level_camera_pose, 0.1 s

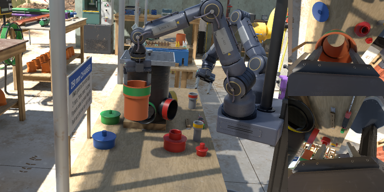R 376 566 1974, -23 70 -68, 93 37 6, 70. L -13 418 1455, 0 100 0, 97 0 25, 91. Base. Camera 1420, 1 30 95, 100 -4 0
R594642743477570432593537506070 L497605614500600500597500525091 B500500500

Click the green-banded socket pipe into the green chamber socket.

L497604614500600500597500525093 B498505497
